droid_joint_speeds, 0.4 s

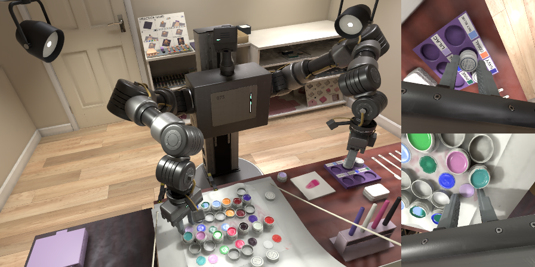R joints 126 27 -132 79 -74 35 -77, 598 -332 18, 0 0 -100, 53 -85 0, 30. L joints 132 26 -126 96 -71 35 17, 544 256 42, 0 0 -100, -69 73 0, 30. Torso joints 402. Base. Camera 1029 -355 623, -81 17 -57, 26 96 -8

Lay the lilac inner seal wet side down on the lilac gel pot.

[-0.03, 0.00, 0.00, 0.00, 0.02, -0.02, 0.01, 0.73, -0.05, 0.01, 0.00, 0.02, 0.02, -0.05, 0.03, 0.59, 0.000, 0.000, 0.000, 0.000]
